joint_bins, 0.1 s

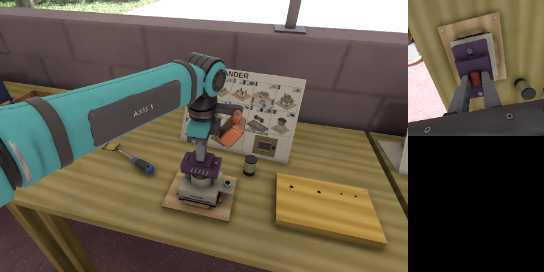R joints 13 -6 101 0 85 67, 583 -116 1008, 0 0 -100, 98 18 0, 20. Camera 138 -316 1434, 73 32 -60, 41 -91 1

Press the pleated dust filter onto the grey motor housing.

128 128 124 128 132 128 46
